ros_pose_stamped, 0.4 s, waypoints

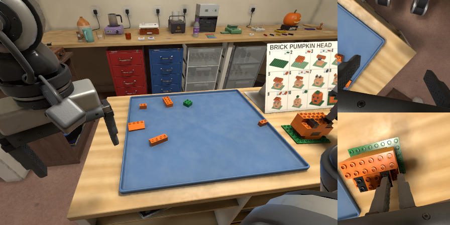R 137 -747 885, 2 -2 -100, -52 -86 0, 14. L 342 -9 997, 0 0 -100, 0 100 0, 110. Base. Camera 112 -47 1225, 65 -43 -62, -55 -84 0
right_pose: {position: {x: 0.1374, y: -0.7466, z: 0.8845}, orientation: {x: 0.964, y: -0.267, z: 0.011, w: 0.005}}
right_gripper: {position: 0.0144}
left_pose: {position: {x: 0.3420, y: -0.0091, z: 0.9972}, orientation: {x: 0.000, y: 1.000, z: 0.000, w: 0.000}}
left_gripper: {position: 0.1100}
base: {forward: 0.0000, left: 0.0000, turn_left: 0.000}

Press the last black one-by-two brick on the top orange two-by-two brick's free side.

right_pose: {position: {x: 0.1376, y: -0.7446, z: 0.8724}, orientation: {x: 0.964, y: -0.267, z: 0.011, w: 0.006}}
left_pose: {position: {x: 0.3419, y: -0.0090, z: 0.9972}, orientation: {x: 0.000, y: 1.000, z: 0.000, w: 0.000}}
